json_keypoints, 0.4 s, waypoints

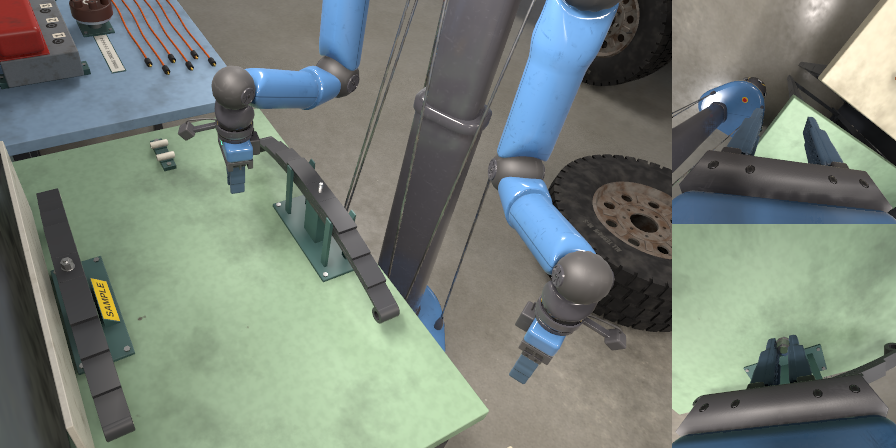R 372 -233 1016, 1 0 -100, -56 -83 0, 16. L 350 411 992, 0 1 -100, 100 0 0, 58. Base. Camera 977 365 1775, -61 -35 -71, -59 80 10
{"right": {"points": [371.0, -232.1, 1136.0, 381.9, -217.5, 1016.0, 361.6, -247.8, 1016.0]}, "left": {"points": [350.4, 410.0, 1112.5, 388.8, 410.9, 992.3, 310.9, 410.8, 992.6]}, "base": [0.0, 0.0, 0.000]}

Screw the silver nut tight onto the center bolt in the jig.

{"right": {"points": [293.7, -168.0, 1144.6, 294.9, -152.7, 1024.6, 292.1, -182.4, 1024.5]}, "left": {"points": [350.4, 410.1, 1112.4, 389.0, 410.9, 992.3, 311.0, 410.8, 992.6]}, "base": [0.0, 0.1, 0.000]}
